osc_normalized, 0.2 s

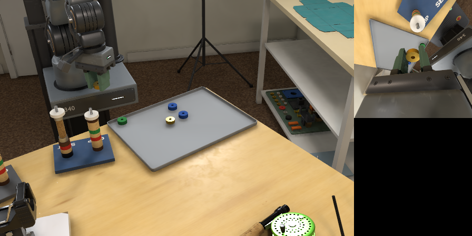R 410 34 222, 0 1 -100, -73 -69 0, 27. Base. Camera 1396 -92 729, -79 28 -55, 36 93 -4

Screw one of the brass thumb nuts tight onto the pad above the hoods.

[-0.044, -0.274, 0.036, 0.006, -0.002, 0.152, 0.55, 0.000, 0.000, 0.000]
